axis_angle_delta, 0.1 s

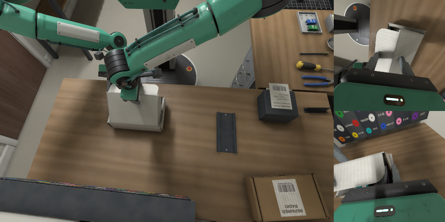R 538 -104 105, 87 -2 -49, -6 -100 -5, 16. L 544 10 157, -17 0 -99, 99 2 -17, 61. Base. Camera 857 179 752, -38 -9 -92, -10 99 -5

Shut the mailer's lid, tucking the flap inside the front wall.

right position: -1.3 0.0 0.8; rotation: 0.72 0.54 -0.44 0.1
left position: 0.0 0.0 0.0; gripper: 6.1
base: 0.0 0.0 0.0
